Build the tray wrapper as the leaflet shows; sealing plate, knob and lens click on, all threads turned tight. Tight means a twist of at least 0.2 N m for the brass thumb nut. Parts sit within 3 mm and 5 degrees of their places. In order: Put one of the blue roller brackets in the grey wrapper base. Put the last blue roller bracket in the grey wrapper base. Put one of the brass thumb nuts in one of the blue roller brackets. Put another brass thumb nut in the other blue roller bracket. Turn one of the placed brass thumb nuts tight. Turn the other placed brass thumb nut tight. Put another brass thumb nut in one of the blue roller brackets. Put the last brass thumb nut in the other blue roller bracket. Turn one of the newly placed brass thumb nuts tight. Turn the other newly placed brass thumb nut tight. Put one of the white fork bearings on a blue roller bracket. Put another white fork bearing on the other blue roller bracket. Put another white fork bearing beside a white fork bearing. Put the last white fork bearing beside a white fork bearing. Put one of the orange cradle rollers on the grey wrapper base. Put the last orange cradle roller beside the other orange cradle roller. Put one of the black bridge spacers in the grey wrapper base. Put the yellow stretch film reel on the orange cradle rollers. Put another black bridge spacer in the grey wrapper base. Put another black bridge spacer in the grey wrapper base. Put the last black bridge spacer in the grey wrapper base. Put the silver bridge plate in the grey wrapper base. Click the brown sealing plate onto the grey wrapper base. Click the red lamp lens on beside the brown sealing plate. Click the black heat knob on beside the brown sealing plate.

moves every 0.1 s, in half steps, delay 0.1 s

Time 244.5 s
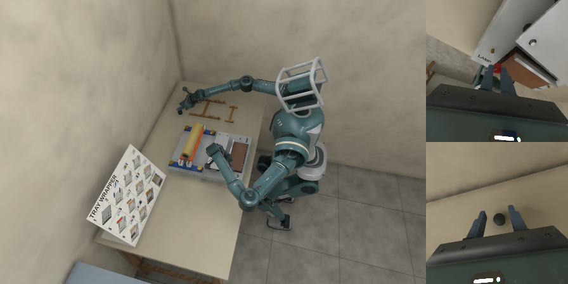C551 R424818584426564520527500596048e538769580 L510810446543590506487500599017e527766380

L496502489500502500500
hold
hold
hold
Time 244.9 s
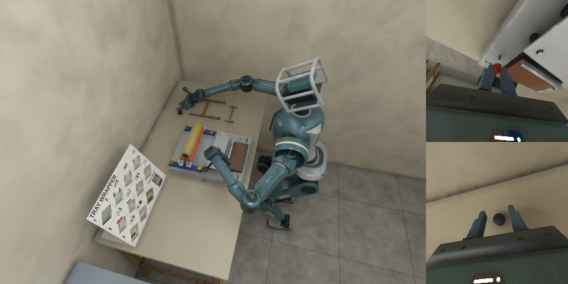C551 R424818584426564520527500596048e538769580 L509811445543590506488500599017e527766379

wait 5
R500500498
hold
hold
hold
L501512504
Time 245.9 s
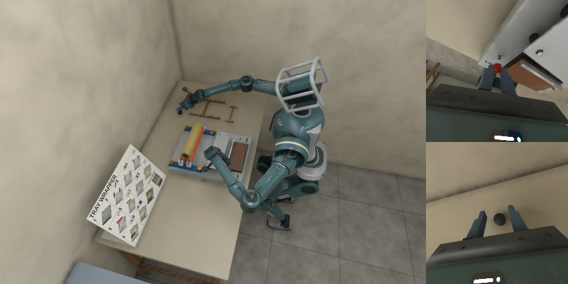C551 R424818584426564520527500596048e538769580 L509811445543590506488500599017e527766379

L501524506
L501526504e496500501
L500522502
L500518500
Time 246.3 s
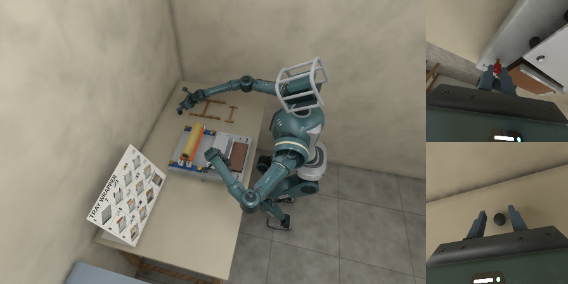C551 R424818584426564520527500596048e538769580 L509816446543590505488500599017e527766380

L502518500
L500520500500500498500
L500524500
L500528500
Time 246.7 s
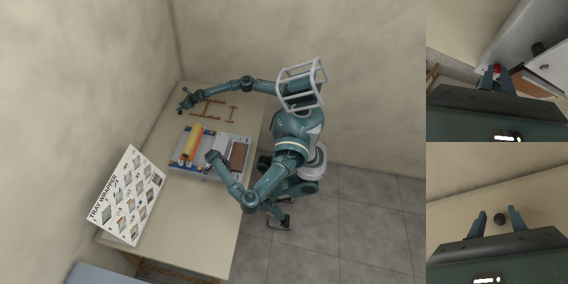C551 R424818584426564520527500596048e538769580 L509819445544589505488500599017e527767380

L500536500
L498538500
hold
hold
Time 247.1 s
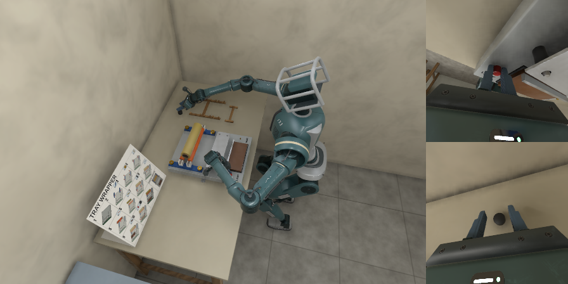C551 R425818584426564520527500596048e538769580 L509820445545589505488500599017e526768380

hold
R496524499 L498512500
R495544497502500498500 L498502502500500500510
R495552497 L498500502
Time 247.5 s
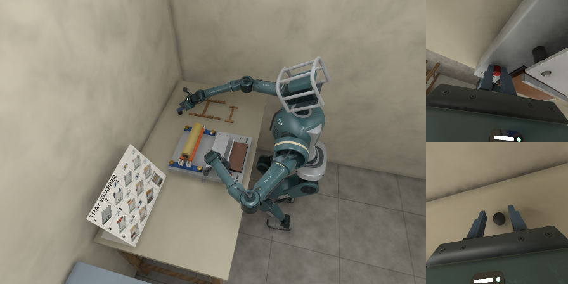C551 R424824584427565521527499596048e538772578 L509820445545589505488500599022e526768380

R498540500502500500474
R500530500500500500500 L500498502
R500518502
R500508500 L500494500
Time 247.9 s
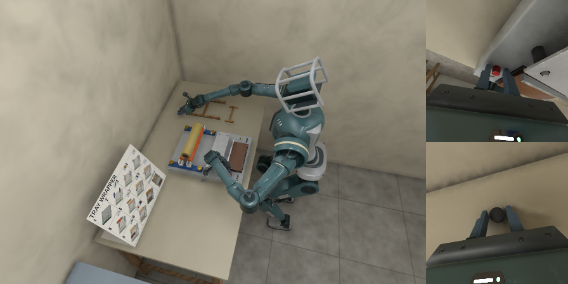C551 R424829584427565521527499596031e537776576 L509820446545589505488500599027e526768380

L500488500
L500468500
L500450498500500502540
R500496500 L498436500499500506540
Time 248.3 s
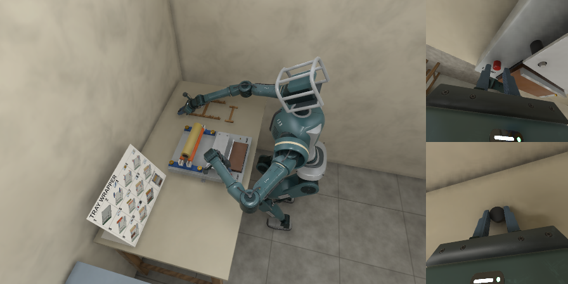C551 R424829584427565521527499596030e537776576 L509814445544590505488500599027e527767380

R502488498 L496426499499500515540
R504474497502496498500 L496416499497500525540e509464494
R509464494503490493500 L497408494496500533540
R523464483504484487500 L496404493495500536540
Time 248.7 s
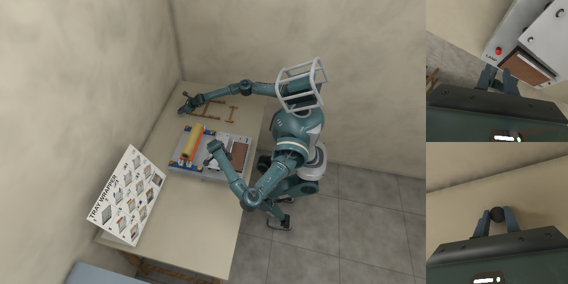C551 R425823583428567518522497597030e538773578 L508794445525597503488500599040e528760379

R537466470505478485500 L498406490495500536540
R550470464505472483500 L500420490496500531540
R559472458504468481500 L502440489496500523540
R562476453504466479500 L502470489497500517538
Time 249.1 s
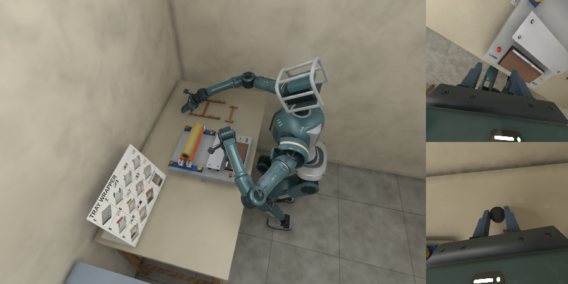C551 R435818576434575509504492600030e543765589 L508779443505600500488500599072e530754378

R564478453504466479500 L502496489498500513500
R564480453502466481500e527468531
R566484452501464484500e524476530 L502504498
R566486452501464485500
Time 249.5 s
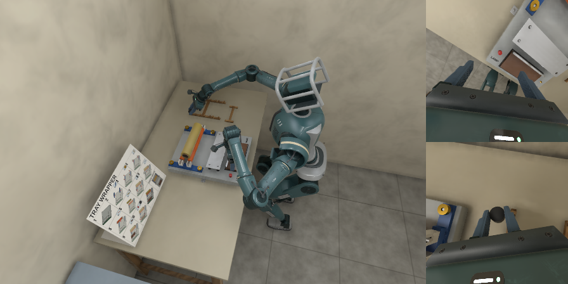C551 R450814564446584493475491596030e548759596 L509779441500600500488500599101e532754377

R566486452499464486500
R566486450500464488500 L500500500
R566488452498462488500
R566488452496462491500
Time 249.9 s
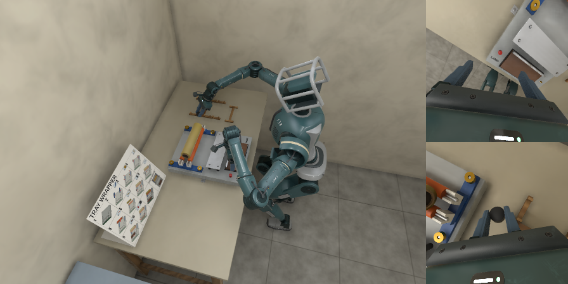C551 R465811554457588479449495586030e553757601 L509779441500600500488500599101e532754377

R566488452495462493500
R566488452495462493500
R566490452493462493500
R566490452493464495500
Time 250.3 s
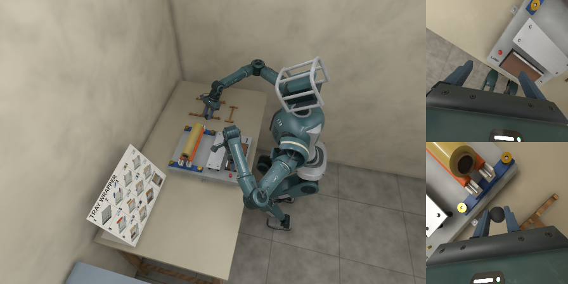C551 R477809545467589467430501571030e557758605 L509779441500600500488500599101e532754377

R568492452491464498500e517504515
R566490452489462498500e517504515
R566492452489462498500
R566494454488464500500
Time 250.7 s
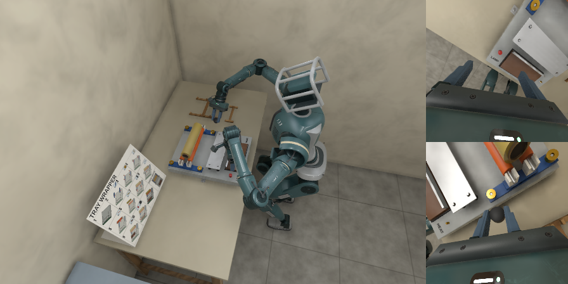C551 R493806534482586452412507546030e561759608 L509779441500600500488500599101e532754377

R568494452486464503500
R566494452484464503500
R566496452484466503500
R566498454483466505500
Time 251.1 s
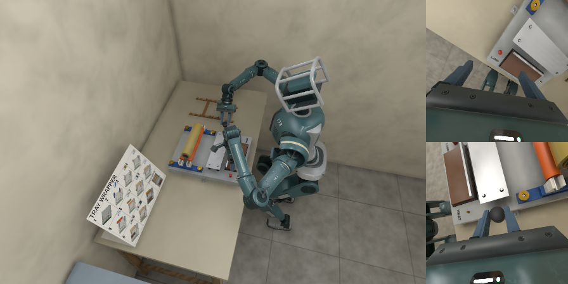C551 R506806525492580441403508524030e563764611 L509779441500600500488500599101e532754377

R566500454483468507500
R566502454481468508500
R564508455479468508500e507526503
R554514463481474508500e509528504
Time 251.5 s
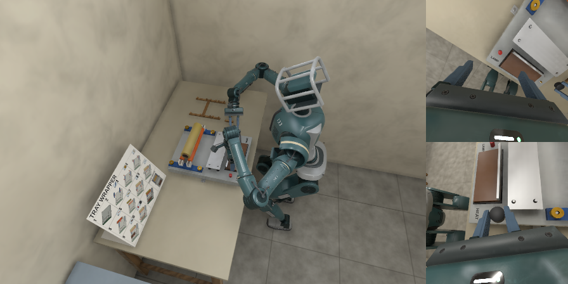C551 R520806515504571429400504499030e565770612 L509779441500600500488500599101e532754377

R541518472485480507500
R523516483489486504500
R511516492494492501500
hold
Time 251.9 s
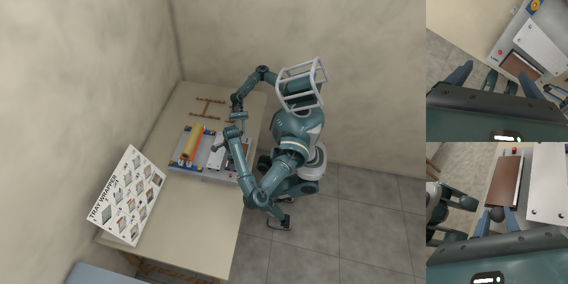C551 R526810510509565424401500488030e566775612 L509779441500600500488500599101e532754377

hold
R498500500500500502500
hold
hold
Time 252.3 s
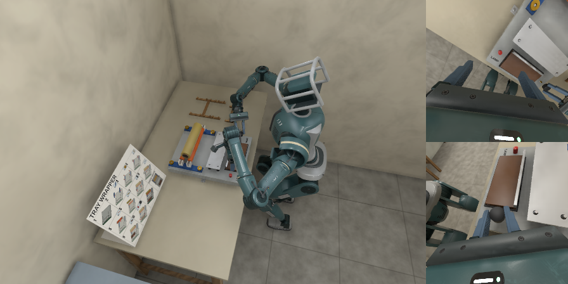C551 R526810510509565424401499488030e566775612 L509779441500600500488500599101e532754377

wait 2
R502516502502500498500
R502532502
R502534500
R500528500
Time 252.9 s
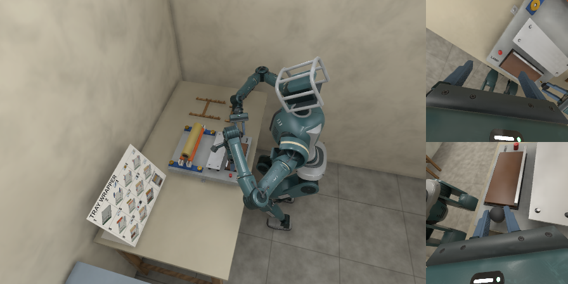C551 R527815511510565425401501487030e567778612 L509779441500600500488500599101e532754377

R500520500
R500518500502500500500
R500520500
R500524500
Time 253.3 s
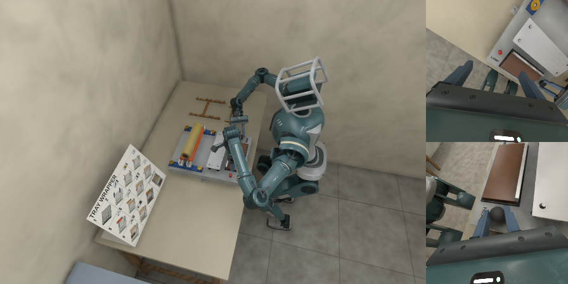C551 R527819511510566425401501487030e567779611 L509779441500600500488500599101e532754377

R500528502
R498538502
R500540502
hold
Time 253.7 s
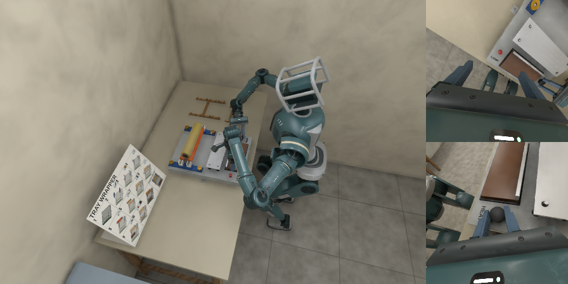C551 R527821510510563423401500487031e567781612 L509778441499600500488500599101e532754377

hold
hold
R500518502504500499500
R500502502500500500510
R500500502
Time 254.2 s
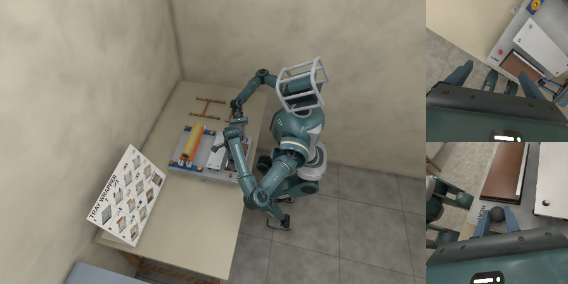C551 R527821511510563423401500487036e568782612 L508779441500600500488500599101e532754377

hold
hold
R502498500
R500494500
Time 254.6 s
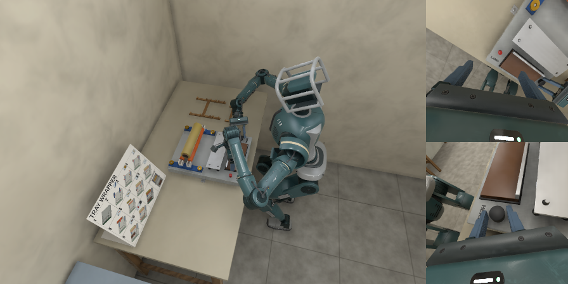C551 R527820511510563423401500487040e568781612 L509778441500600500488500599101e532754377

R500486500
R500468500e496478503
R500450500500500500540
R501442504504500499540
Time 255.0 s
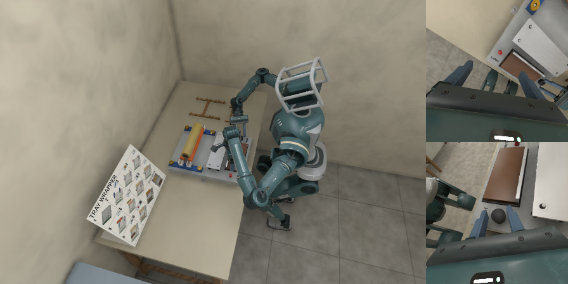C551 R527814511510563423401500487044e567778612 L509779441500600500488500599101e532754377

R502442512508500500540
R504446532517500503540
R506452554525500503538
R508456574533500504500
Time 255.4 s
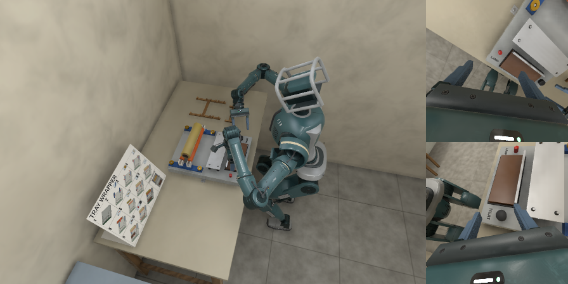C551 R527802517508572431401500487080e569768614 L509779441500600500488500599101e532754377

R511456588537500503500
R513458597540500504500e536444515
R513462599540500504500
R512466602540498504500
